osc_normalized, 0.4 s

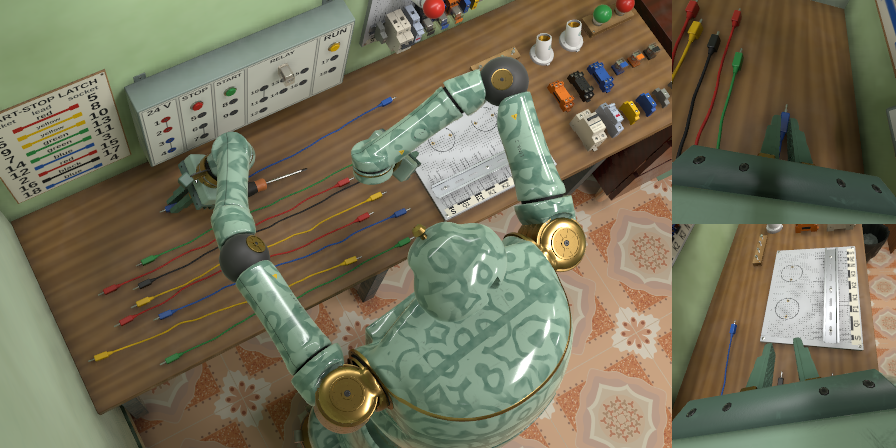R 444 -225 933, 9 -66 -74, -99 -15 1, 27. L 662 234 827, 15 65 -74, 97 -23 0, 11. Base. Camera 17 493 2606, 21 -27 -94, -60 -79 10

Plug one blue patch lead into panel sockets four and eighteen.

[0.486, -0.076, -0.279, 0.000, 0.000, 0.000, 0.51, 0.008, 0.154, 0.151, 0.000, 0.000, 0.000, 1.00, 0.000, 0.000, 0.000]
